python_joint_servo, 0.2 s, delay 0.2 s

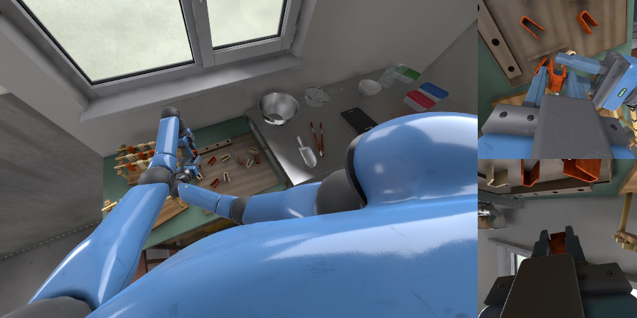R joints -46 22 58 -68 -76 -101, 585 22 133, 78 -48 -40, 42 87 -24, 27. L joints -16 48 43 11 -105 -99, 604 24 171, -29 -11 -95, -86 46 21, 35. Torso joints 768. Base. Camera 92 -26 877, 47 -19 -86, -38 -92 0
right.servo_j([-0.807, 0.389, 1.021, -1.185, -1.319, -1.762])
right.gripper.move(0.027)
left.servo_j([-0.275, 0.835, 0.752, 0.196, -1.838, -1.733])
left.gripper.move(0.035)
torso.move(0.768)
base.move(0.000, 0.000, 0.000)

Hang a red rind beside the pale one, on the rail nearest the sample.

right.gripper.move(0.025)
left.servo_j([-0.277, 0.831, 0.759, 0.191, -1.837, -1.721])
left.gripper.move(0.021)
